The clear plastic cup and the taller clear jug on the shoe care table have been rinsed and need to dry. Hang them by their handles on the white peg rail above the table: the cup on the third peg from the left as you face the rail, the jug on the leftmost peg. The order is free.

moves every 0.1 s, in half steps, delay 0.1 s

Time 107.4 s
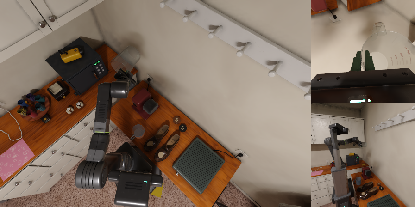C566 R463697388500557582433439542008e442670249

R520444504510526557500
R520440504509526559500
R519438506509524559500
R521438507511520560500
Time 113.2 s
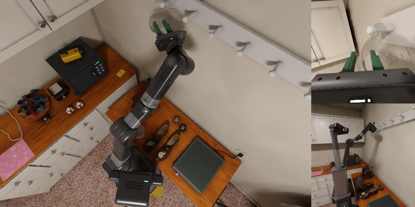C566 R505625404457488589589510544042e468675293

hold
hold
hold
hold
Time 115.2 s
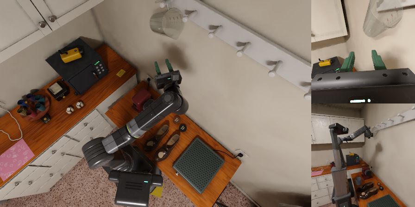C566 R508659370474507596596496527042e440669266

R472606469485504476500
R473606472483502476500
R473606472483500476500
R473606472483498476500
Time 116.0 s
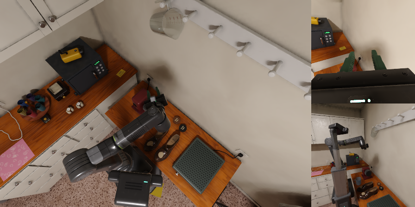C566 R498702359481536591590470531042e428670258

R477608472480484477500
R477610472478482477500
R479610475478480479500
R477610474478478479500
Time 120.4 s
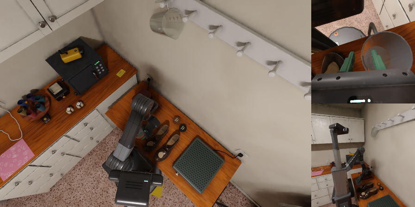C566 R471845322448581472447494585042e484706339

hold
R500498500500498498460
R500500500500498498460
R498500500500500500460
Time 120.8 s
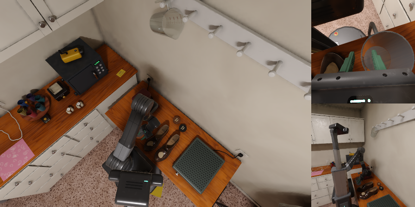C566 R471845323448581472446495584039e484706339

R498500500500502500472
hold
R500500498500500500500
hold
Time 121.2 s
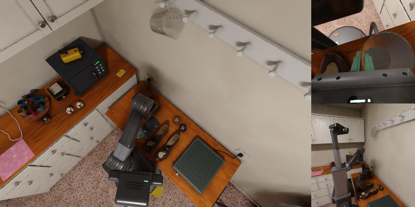C566 R471845323448581472447495585007e484706339

hold
R498500500
hold
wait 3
R498486500
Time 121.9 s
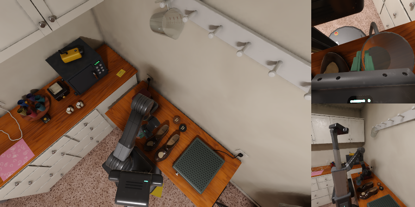C566 R471845323448581472447495584007e484706339

R498470500
R498454498
R498442498
R498434498
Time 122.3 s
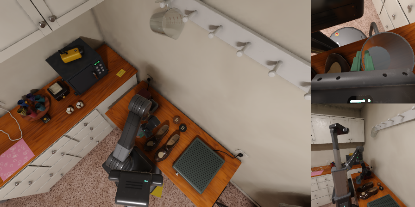C566 R471836323448581472447495584007e480698332

R498432498
R498440500
R498454500
R498474500
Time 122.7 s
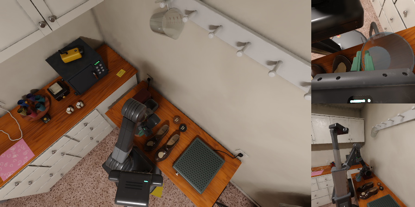C566 R471825322448581472447495584007e475690324

hold
hold
hold
R503486503502508498500
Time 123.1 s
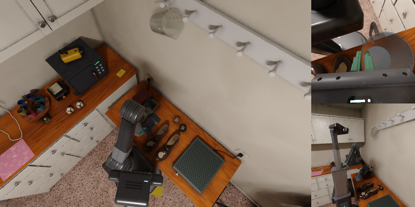C566 R471823323448581472447495584007e474688321

R507472506505518495500
R510458508508528493500
R514448511510534494500
R517440514511538494500
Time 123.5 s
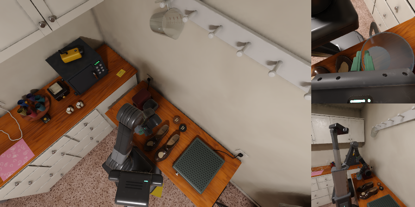C566 R473816324448584484460493592007e472683314

R517438514511540494500
R519438516511540494500
R521436517513540495500
R522434519513542497500
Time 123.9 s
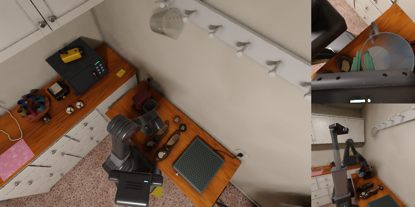C566 R478803328450586507488486598007e465675296

R523432517513542499500
R523430517515540499500
R523428515516540500500
R523426515516540500500
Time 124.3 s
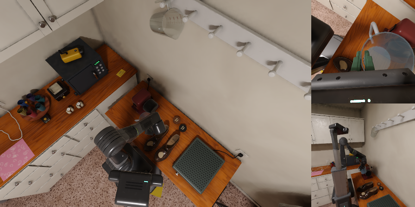C566 R483788332457585530519476595007e455670281

R523422515516540501500
R523420515518538504500
R526418514519538506500
R526414514519538506500
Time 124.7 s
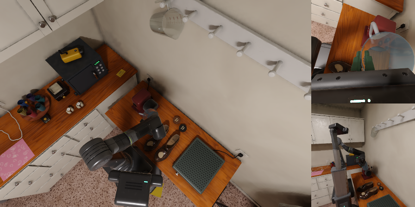C566 R490769335469578554549464579007e440669266

R526410514521538509500
R528406514522536511500
R530404515522536513500
R531400517521534515500
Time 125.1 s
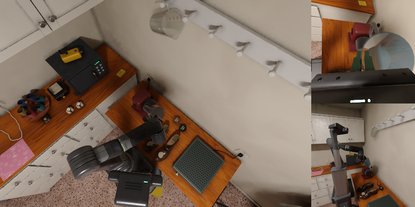C566 R496748338481567572572459556007e430670260

R531396517523532515500
R533394518525530518500
R533390518526528520500
R533388518526526522500
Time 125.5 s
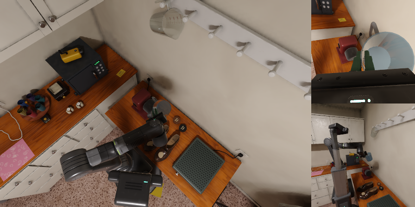C566 R503728341490553584586462534007e425671258

R533386516526522522500
R533386516526518522500
R535388518525516524500
R535390518525512526500
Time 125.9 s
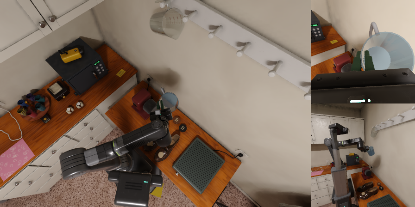C566 R510704345497536593595473513007e423671259

R535390518525510526500
R533388518525506524500
R531388517523504524500
R533388518523502524500
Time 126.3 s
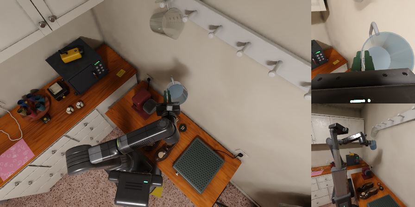C566 R519677349497516599600493504007e430669263

R533390518523498524500
R533390516522494523500
R533390516522492523500
R531390517522490523500
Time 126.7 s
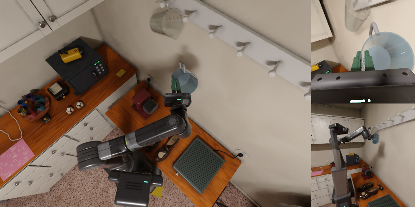C566 R527653352492500600599511508007e442669268

R530392515520488521500
R526400512517486518500
R522412511515486514500
R518426512514488509500
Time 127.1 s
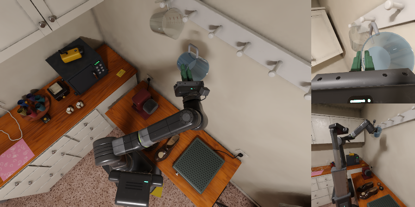C566 R533634355484488598596522518007e453669271

R514440509511488506500
R509454506507490506500
R503466505505492503500
R498480502
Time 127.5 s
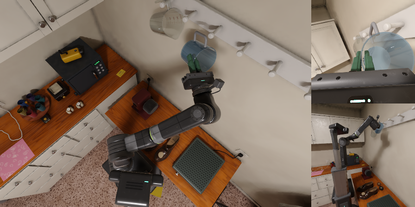C566 R537622357477481595593526527007e466671275

R496492501502498500500
hold
hold
hold
R494500499
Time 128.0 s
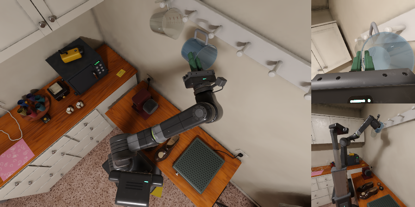C566 R537620357476480595592526529007e469672275

R492500500
hold
hold
hold
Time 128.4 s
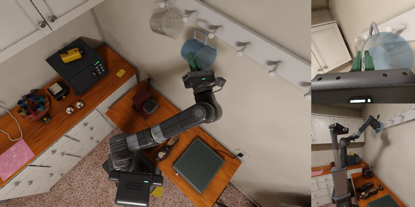C566 R536621357476480595592526529007e468672275

R508500508
R521500517500500498500
R527502518
R523500515
R520500513
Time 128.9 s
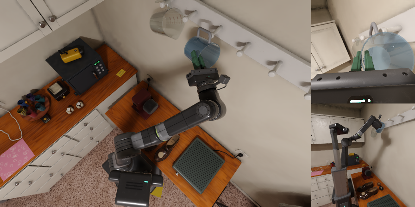C566 R542621360475480595592525529007e475674278

R522500513
R524500513
R524502513
R513506515
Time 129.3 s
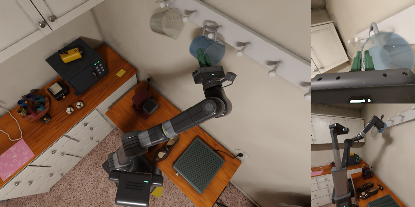C566 R547621363476480595592525529007e481676280

R502510519
R492512519
R489510514
R490506506
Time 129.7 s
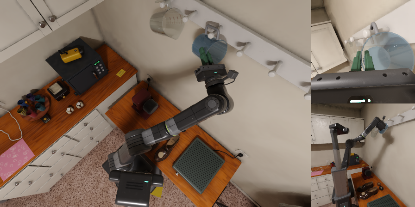C566 R549624367476480595592525529007e482677282

hold
hold
hold
R496498501500500498535
hold
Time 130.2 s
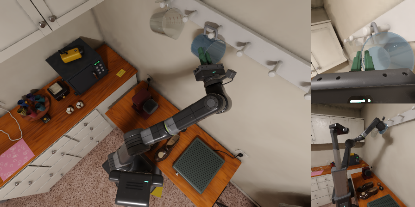C566 R548625368476480595592525529007e482677282

hold
hold
hold
hold
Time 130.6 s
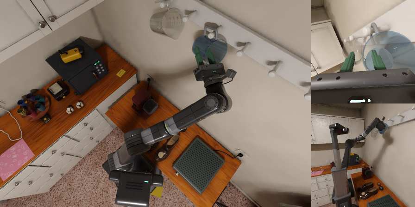C566 R548625368476480595593524529042e482677282

R498498491
R502498480
R508498463
R512498445
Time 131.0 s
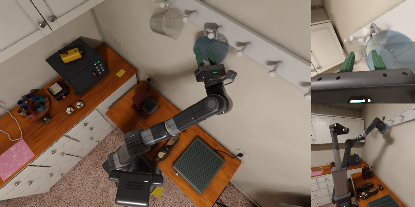C566 R549625366476480595593524529042e483677281

R514498429500500502500
R513500415
R506504409
R494512408
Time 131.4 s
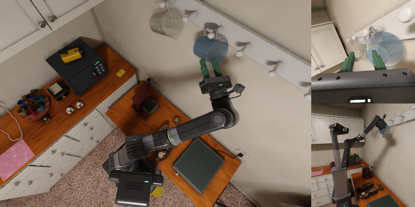C566 R553625348476480595592526529042e482676274

R477518417
R468522431
R465522447498500498500
R468522458
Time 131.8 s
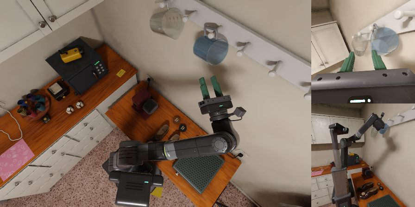C566 R549629331476480595592525529042e473673268

R472518467
R477512474
R483506484
R489502494502500500500
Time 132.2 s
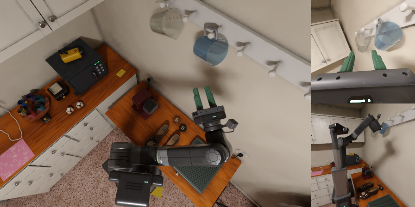C566 R545632325476480595593525528042e468672267

hold
R496500501
hold
hold
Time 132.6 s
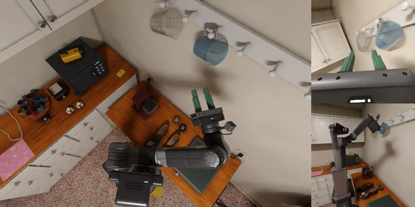C566 R544633324476479595593525529042e467671267

hold
hold
hold
hold
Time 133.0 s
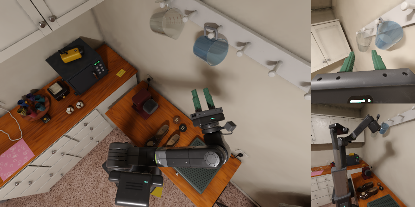C566 R544633324476479595593525529042e467671267

hold
hold
hold
hold
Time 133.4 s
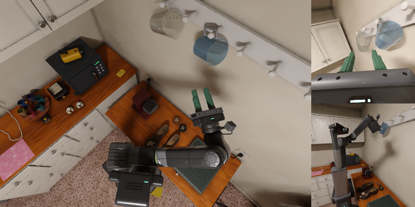C566 R544633324476479595593525529042e467671267

done
